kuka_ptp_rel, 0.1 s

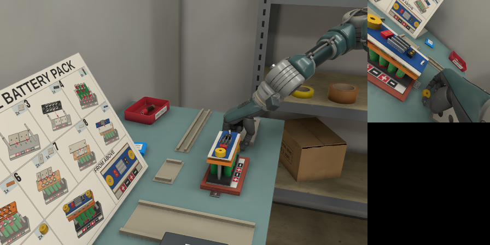R joints 106 74 -122 134 45 -59 71, 447 -217 17, 0 0 -100, 100 5 0, 7, tips 15 31 124, 16 63 125, 6 44 71, -10 40 62, -21 39 56. Torso joints 628. Base. Camera 289 666 517, 30 -85 -44, -94 -33 0

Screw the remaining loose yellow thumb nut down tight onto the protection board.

PTP_REL {A1 1.44, A2 0.46, A3 1.13, A4 0.44, A5 2.56, A6 -1.20, A7 -1.47}
GRIP(0.0)
